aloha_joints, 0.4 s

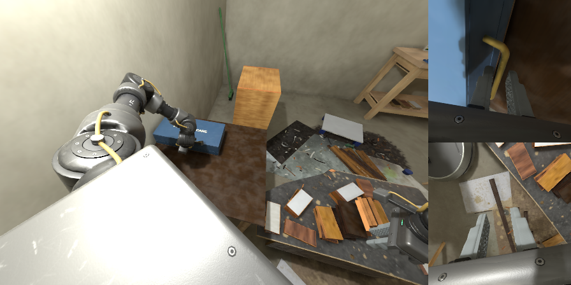R joints 108 33 -113 121 -71 6 -94, 452 -231 293, 0 -1 -100, 100 0 0, 29. L joints 73 64 -121 104 -59 -46 77, 372 569 71, 14 49 -86, -80 -45 -39, 19. Torso joints 873. Head 44 50. Camera 106 54 765, 46 45 -77, 69 -72 0
[1.273, 1.110, -2.120, 1.821, -1.038, -0.804, 1.343, 0.17, 1.888, 0.583, -1.980, 2.117, -1.247, 0.109, -1.648, 0.27, 0.873, 0.767, 0.872]

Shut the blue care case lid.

[1.359, 1.106, -2.134, 1.951, -1.217, -0.806, 1.524, 0.20, 1.889, 0.584, -1.979, 2.117, -1.247, 0.110, -1.649, 0.27, 0.873, 0.765, 0.872]
